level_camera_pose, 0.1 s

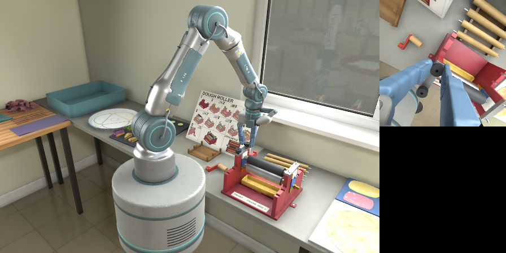R 271 647 1172, 0 100 1, 90 0 -43, 25. Base. Camera 838, 0 43 90, 100 0 0
R568662543500600501590500457025 B500500500

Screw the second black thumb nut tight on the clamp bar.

R567662542499600500571501430015
